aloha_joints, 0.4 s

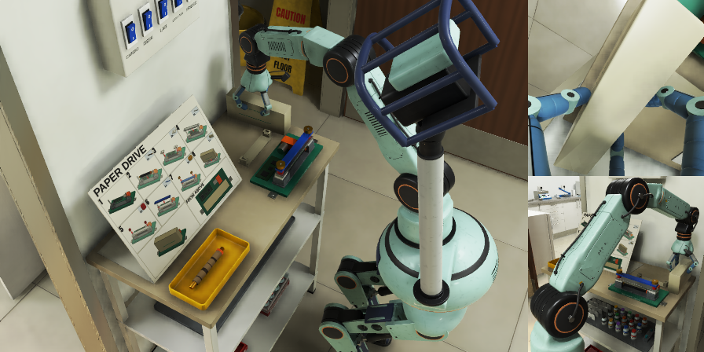R joints 24 28 73 5 68 -108, 516 -229 72, 0 0 -100, 13 99 0, 60, tips 0 -40 140, 31 20 138, -31 20 138. Torso joints 143. Base. Camera -7 1120 1272, 24 -65 -72, -94 -34 0
[0.424, 0.490, 1.277, 0.086, 1.190, -1.893, 0.42, 0.000, -0.040, 0.140, 0.031, 0.020, 0.138, -0.031, 0.020, 0.138, 0.143, 0.000, 0.000, 0.000]

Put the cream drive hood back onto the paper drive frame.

[0.423, 0.483, 1.275, 0.085, 1.200, -1.892, 0.29, 0.000, -0.029, 0.138, 0.023, 0.012, 0.136, -0.023, 0.012, 0.136, 0.143, 0.000, 0.000, 0.000]
